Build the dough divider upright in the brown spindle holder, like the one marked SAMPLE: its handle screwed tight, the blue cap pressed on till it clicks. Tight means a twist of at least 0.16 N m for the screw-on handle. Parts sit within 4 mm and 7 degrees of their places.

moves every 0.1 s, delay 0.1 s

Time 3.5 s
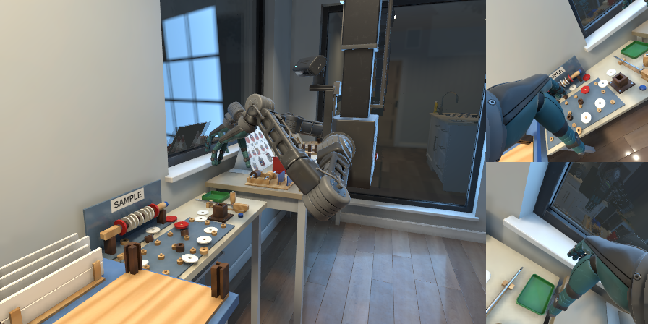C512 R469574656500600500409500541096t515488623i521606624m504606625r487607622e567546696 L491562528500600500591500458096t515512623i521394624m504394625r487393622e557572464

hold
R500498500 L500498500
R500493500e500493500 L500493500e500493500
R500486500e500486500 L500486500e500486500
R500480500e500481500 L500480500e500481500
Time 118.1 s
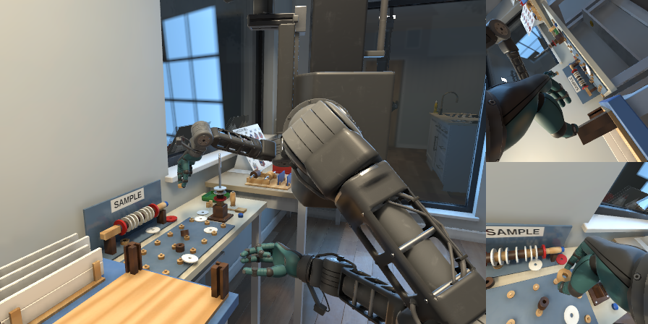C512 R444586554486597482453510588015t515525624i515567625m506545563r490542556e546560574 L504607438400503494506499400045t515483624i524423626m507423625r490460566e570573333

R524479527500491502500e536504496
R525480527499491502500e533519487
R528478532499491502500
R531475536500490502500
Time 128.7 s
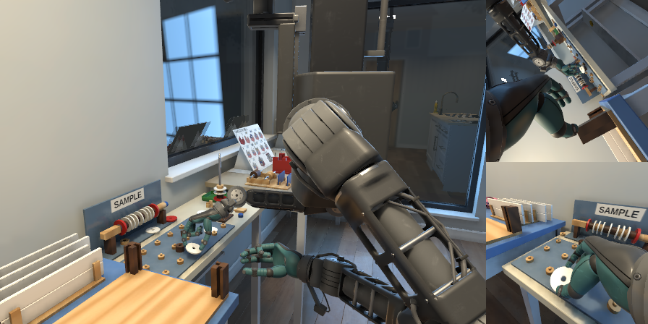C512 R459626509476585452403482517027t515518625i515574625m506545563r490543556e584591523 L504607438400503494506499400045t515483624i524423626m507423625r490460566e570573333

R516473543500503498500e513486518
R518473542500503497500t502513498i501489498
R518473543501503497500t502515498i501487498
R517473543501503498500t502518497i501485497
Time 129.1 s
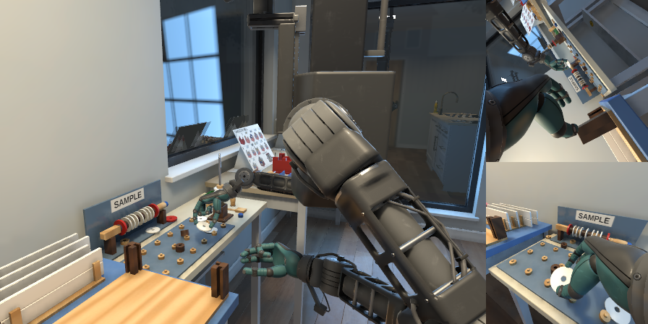C512 R467615527476585453403485521027t515517624i515574625m507545562r490543555e590585532 L504607438400503494506499400045t515483624i524423626m507423625r490460566e570573333

R517473542500502498500t502520496i502483497
R518473542500502498500t502513498i501490499
R518473543501503498500
R517474543501503498500i501489498
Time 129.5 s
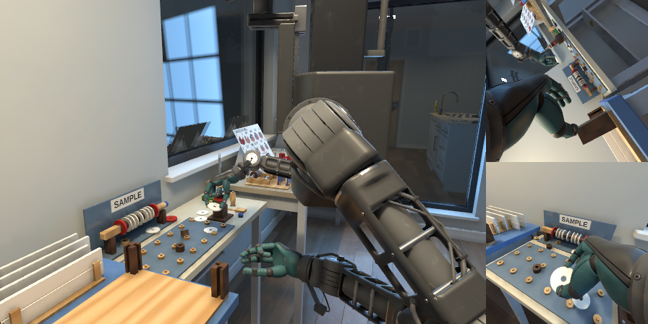C512 R475603546477586455404488525027t515518625i515574625m507545562r490543555e595578539 L504607438400503494506499400045t515483624i524423626m507423625r490460566e570573333

R517474543501503497500t502515497i502487497
R517473543501503497500t501513498i501489498
R517473543500503498500t501512498i501491498
R518473543500503498500
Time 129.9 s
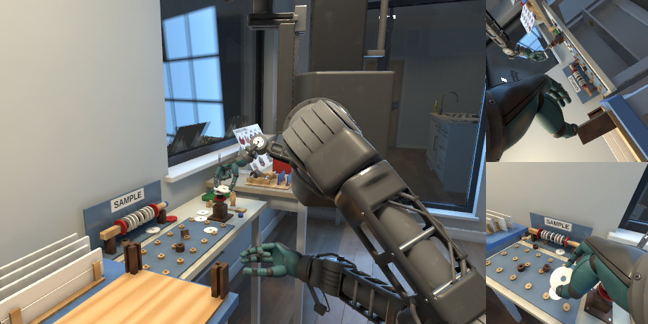C512 R483591564478588457405491529027t515517625i515574625m507545562r490543555e597573544 L504607438400503494506499400045t515483624i524423626m507423625r490460566e570573333

R517473543501503497500
R515473543501503497500t502513498i501489499
R512473544501503497500t502515497i501487498
R509473545501504497500t502518496i502485497
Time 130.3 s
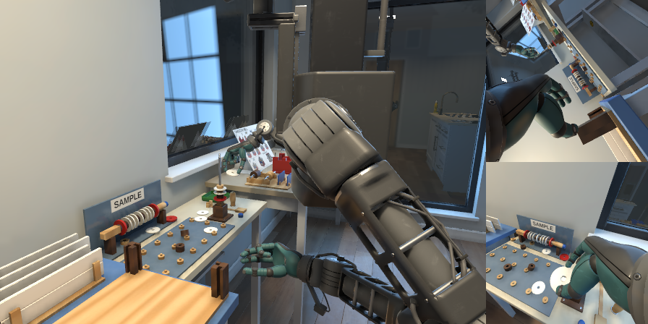C512 R491580583480589458406494533027t515518625i515574625m507545562r490543555e596568551 L504607438400503494506499400045t515483624i524423626m507423625r490460566e570573333

R502473545501504497500t501512498i501490498
R493474544
R478477536501502498500t502514498i501488498
R468479525501503497500t502517497i501486497e476473529
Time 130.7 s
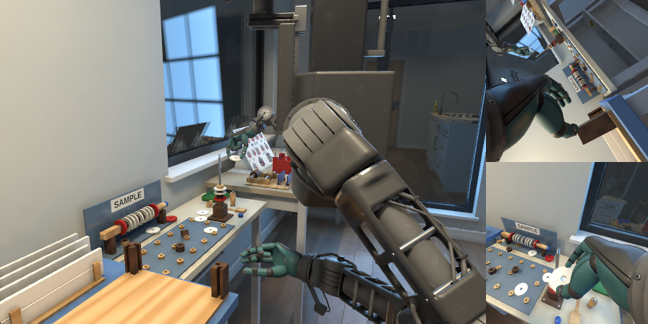C512 R493568602481589460407497537027t515518625i516574625m507545562r490543555e589561562 L504607438400503494506499400045t515483624i524423626m507423625r490460566e570573333

R471484506501503498500t502519496i501484497e484479520
R481488492501503499500t502521495i502482496
R492495490t502519496i502484497
Rt501512498i501491499
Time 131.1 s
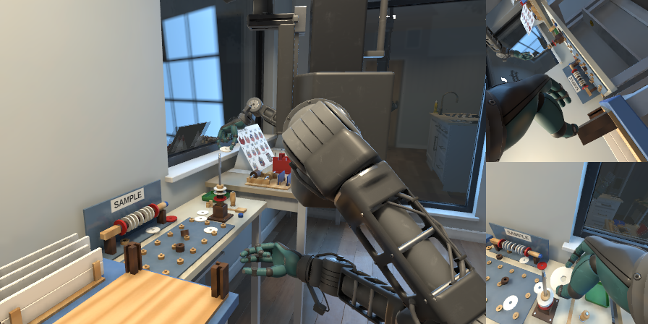C512 R482561607482590461409500541027t515518625i515574625m507545562r490543555e582552571 L504607438400503494506499400045t515483624i524423626m507423625r490460566e570573333

hold
R500500500
R500500498i501490498
R497500495497500499500
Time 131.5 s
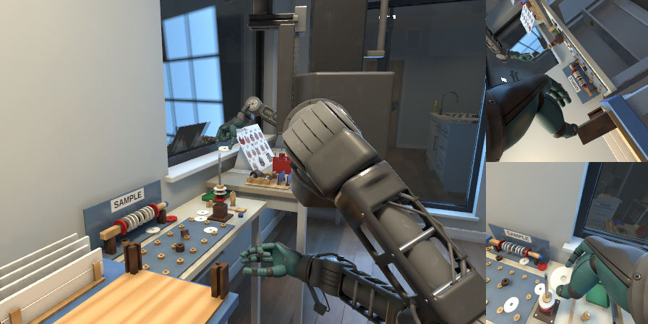C512 R481561606482591461409500542027t515518624i515575626m507545562r490543555e582552571 L504607438400503494506499400045t515483624i524423626m507423625r490460566e570573333

R494501491493500497500
R491502487489500496500
R490502484487500496500t502514498i501488498
R492504486489500497500t502516497i501485497
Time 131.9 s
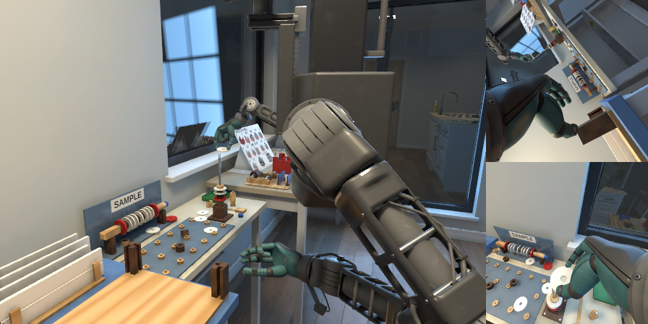C512 R479561602485587453409506541027t515518625i515574625m507545562r490543555e580551573 L504607438400503494506499400045t515483624i524423626m507423625r490460566e570573333

R495506492493500498500t502518497i501483497
R497508497t502521496i502481496
R499511499t502519496i502484497
R500515500t502512498i501491499
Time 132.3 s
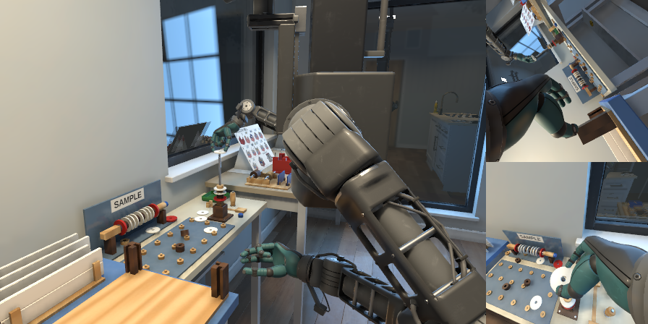C512 R476563598488581443409514540027t515517625i515573625m507545562r490543555e578550574 L504607438400503494506499400045t515483624i524423626m507423625r490460566e570573333

R500520500
R500529500e505505495
R500538500t501512498e506507494
R501543500e505509493
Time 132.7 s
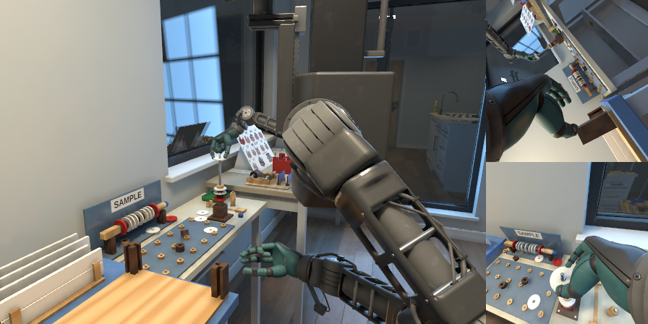C512 R476572598487581443409514540027t516518625i515574626m507545562r490543555e580552572 L504607438400503494506499400045t515483624i524423626m507423625r490460566e570573333

R501543500
R500540501
R500536501
R500526500
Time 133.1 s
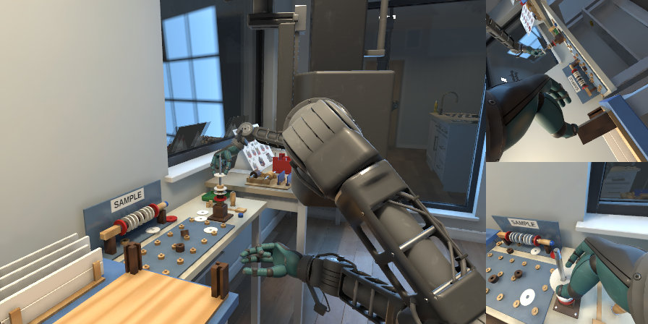C512 R476590598488581443409514540027t516518625i515574626m507545562r490543555e581556569 L504607438400503494506499400045t515483624i524423626m507423625r490460566e570573333

R500515500
R500507501
hold
hold
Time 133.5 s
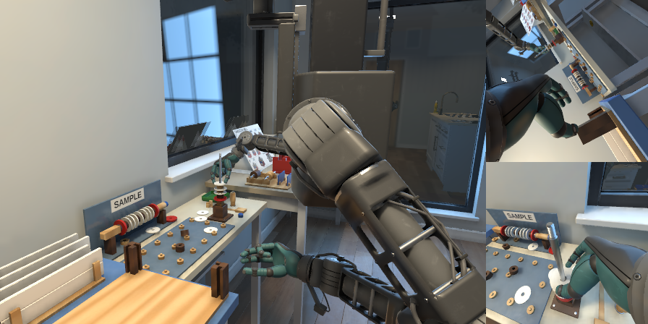C512 R476598598487581443409514540027t516518625i515574626m507545562r490543555e580559568 L504607438400503494506499400045t515483624i524423626m507423625r490460566e570573333

hold
hold
hold
R501499500
hold
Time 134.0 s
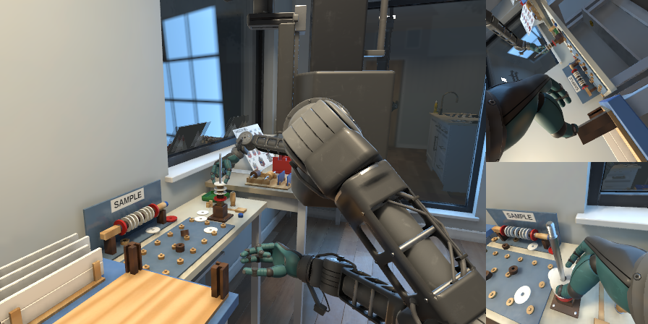C512 R476598598487581443409514540027t516518625i515574626m507545562r490543555e580559568 L504607438400503494506499400045t515483624i524423626m507423625r490460566e570573333

hold
hold
Re499504499
Re495515493
R500499501e490524488
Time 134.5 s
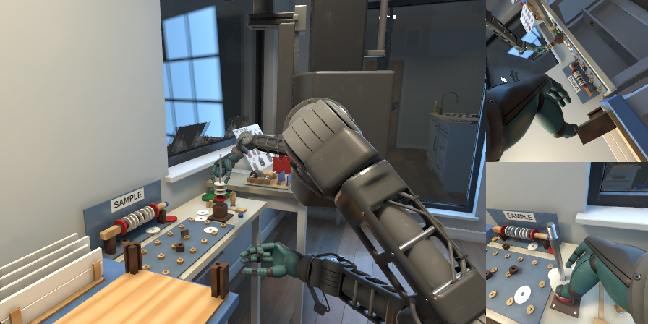C512 R477598598487581443409514540027t516518625i515575626m507545562r490543555e580559568 L504607438400503494506499400045t515483624i524423626m507423625r490460566e570573333

Re487526486
Re485526486
Rt500511498e484525485
Re482523485
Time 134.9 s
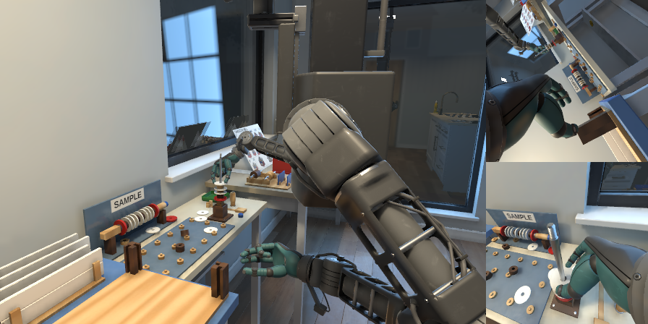C512 R477598598487581443409514540027t516518625i515575626m507545562r490543555e575570562 L504607438400503494506499400045t515483624i524423626m507423625r490460566e570573333

Re480521484
Rt500507499i501494499e482517487
Rt500501500i500499500
R501500501t501498500i500502500
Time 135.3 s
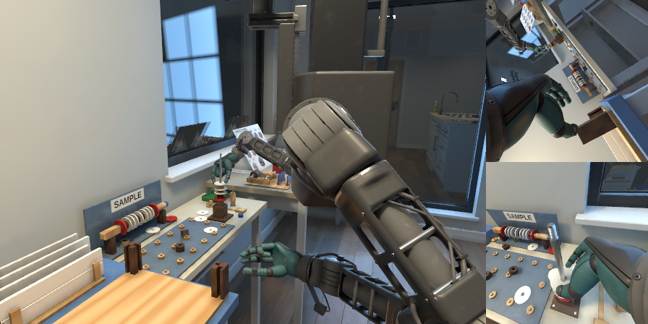C512 R476598598487581443409514540027t515518625i515575626m507545562r490543555e567579556 L504607438400503494506499400045t515483624i524423626m507423625r490460566e570573333

Rt501496500i500504500
R501497503t500496500i500504500
R503489508m500499502r500499502
R505479514500501500500t500499500m500499505r500498505
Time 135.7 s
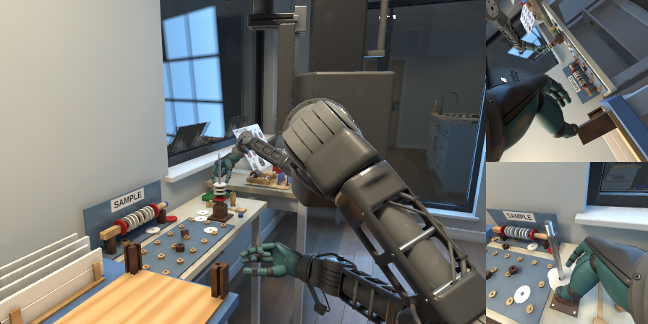C512 R477597598487581443409514540032t516515625i515578626m507545562r490543555e566579557 L504607438400503494506499400045t515483624i524423626m507423625r490460566e570573333

R506468518501504500500t500501500m500499506r500497506
R502460513501506500500m500500506r500498506
R494455497501509499500i500499500m500500506r500500505
R487453483502511499500m500500505r500500504
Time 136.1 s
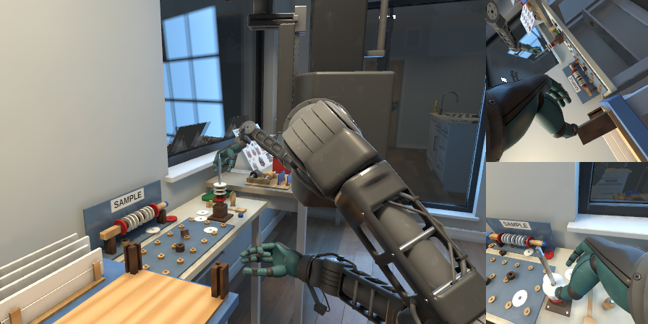C512 R479585604485582445411513545032t516514625i515579626m507544569r490540562e566575561 L504607438400503494506499400045t515483624i524423626m507423625r490460566e570573333

R484453477502511499500t499500500
R484453476502512499500m500500502
R482454475502513500500
R479460471502513500500
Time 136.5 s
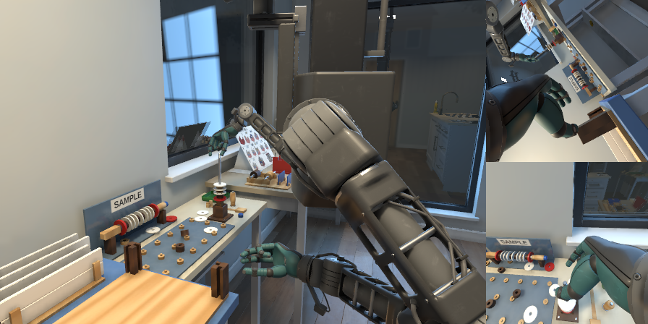C512 R472565596477584451421514559031t515515625i515579626m507544574r490540565e564572564 L504607438400503494506499400045t515483624i524423626m507423625r490460566e570573333

R475471465502515499500
R472484460502517499500
R471502458502517499500
R471518460502516500500
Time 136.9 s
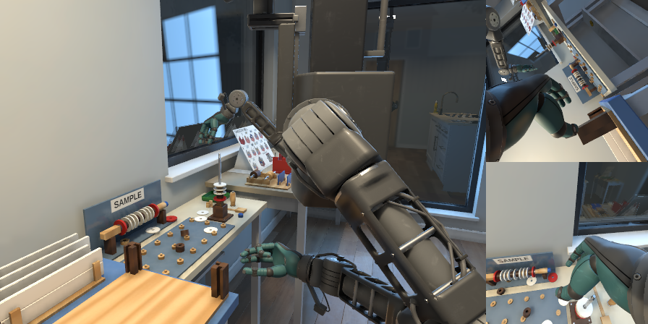C512 R461552583468586460436512576031t515515625i515579626m506544574r490540566e560567569 L504607438400503494506499400045t515483624i524423626m507423625r490460566e570573333

R473529463502514500500
R475534466502512500500
R477537468502511499500
R477539468502512499500e479513491
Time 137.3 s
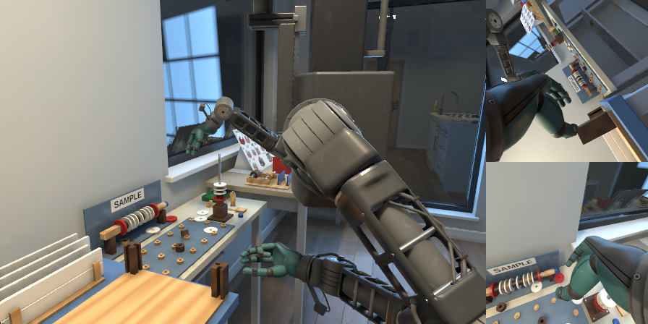C512 R448562567462588471454510588031t515515625i515579626m507544574r490540566e556566570 L504607438400503494506499400045t515483624i524423626m507423625r490460566e570573333

R477539468502512500500e474521484
R476539467501511500500
R477540468501511499500
R477539469502511499500
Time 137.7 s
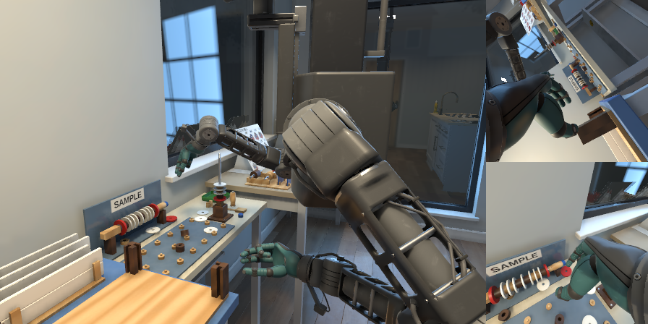C512 R438579554458589480470508595031t515515625i515579626m506544574r490540566e545572565 L504607438400503494506499400045t515483624i524423626m507423625r490460566e570573333

R477539468502511500500
R477538468502511500500
R476538468502511499500
R476538468502512499500
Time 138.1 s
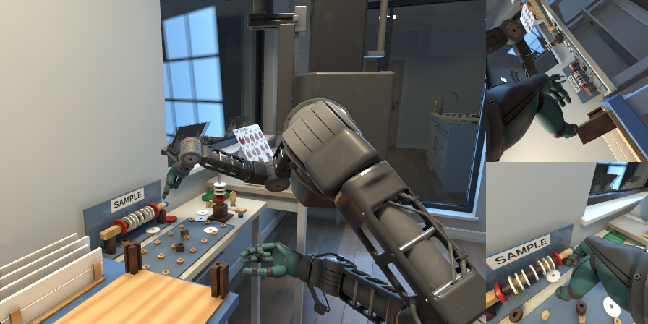C512 R427596541457590489487505599031t515515625i515579626m506544574r490540566e532582553 L504607438400503494506499400045t515483624i524423626m507423625r490460566e570573333

R476539468502512500500e472511463
R477539468502511500500e472507463
R477538469502511499500e472505461
R479535471502510499500e474502461
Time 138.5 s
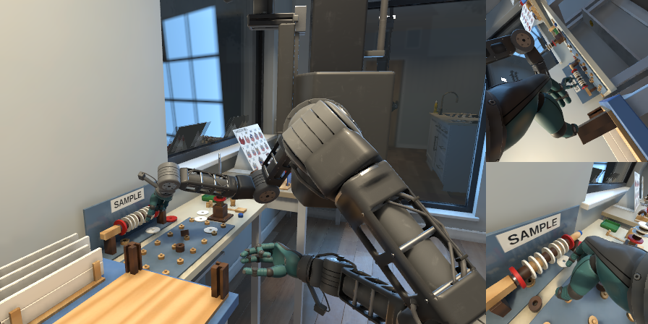C512 R416612527457590500504502600031t515515625i515579626m506544574r490540566e519587537 L504607438400503494506499400045t515483624i524423626m507423625r490460566e570573333

R484527477501508500500
R490518485501505500500
R495508494
hold
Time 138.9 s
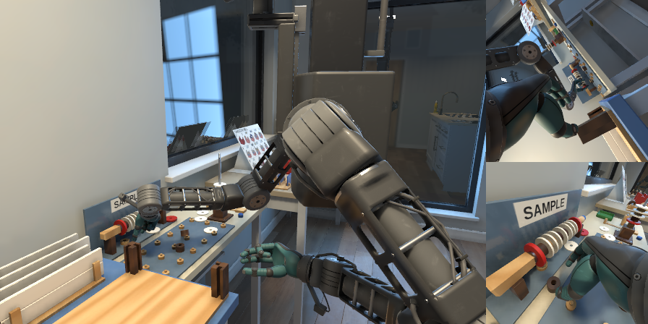C512 R409625518459591507516500599031t515515625i515579626m506544574r490540566e509587523 L504607438400503494506499400045t515483624i524423626m507423625r490460566e570573333

hold
R501501500
hold
hold
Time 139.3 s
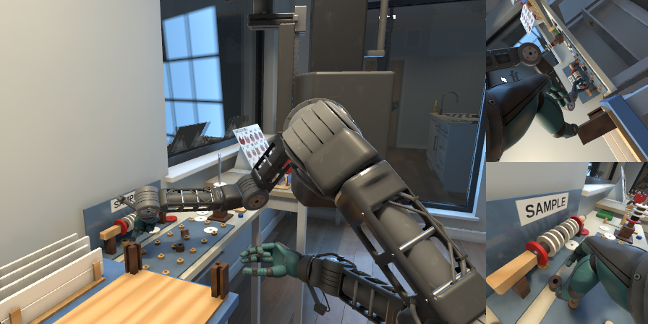C512 R408625517458591507516500599031t515515625i515579626m506544574r490540566e509587523 L504607438400503494506499400045t515483624i524423626m507423625r490460566e570573333

R500501501
hold
R500501500
hold
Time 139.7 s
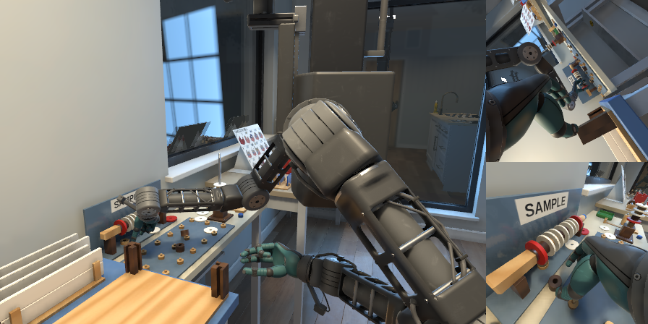C512 R408625518458591507516500599031t515515625i515579626m506544574r490540566e509587523 L504607438400503494506499400045t515483624i524423626m507423625r490460566e570573333

hold
R494508500
R488517501
R488520501
R491519501
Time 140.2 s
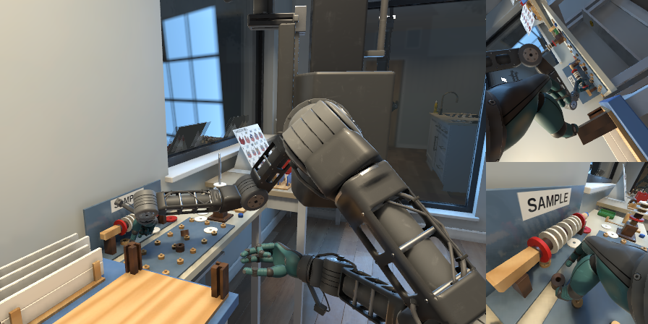C512 R406629518459591507516500599031t515515625i515579626m506544574r490540566e507586521 L504607438400503494506499400045t515483624i524423626m507423625r490460566e570573333

R496516501
R499512501
R500506500
hold
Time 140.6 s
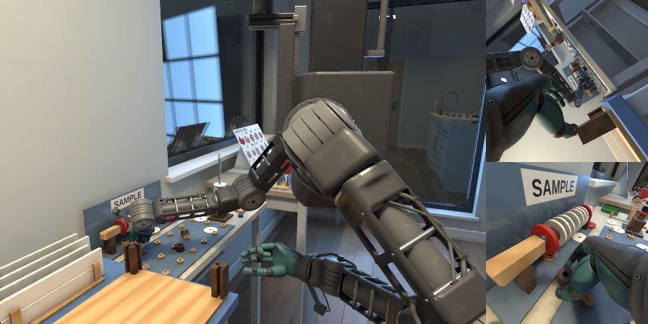C512 R403636518459591507516500599031t515515625i515579626m506544574r490540566e506586519 L504607438400503494506499400045t515483624i524423626m507423625r490460566e570573333

hold
R500500500500501500500
hold
hold
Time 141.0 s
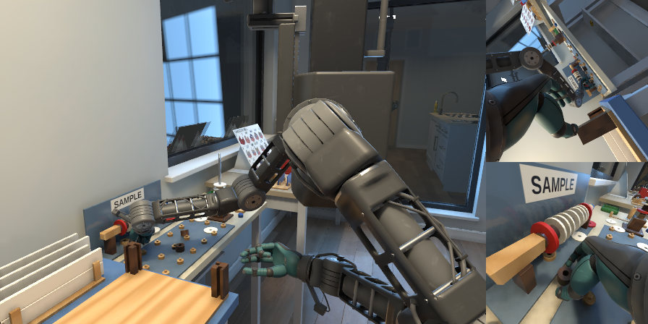C512 R404636518459591507517500599031t515515625i515579626m506544574r490540566e506586518 L504607438400503494506499400045t515483624i524423626m507423625r490460566e570573333

hold
hold
hold
R500499500
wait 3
Rt500505500i500494500
hold
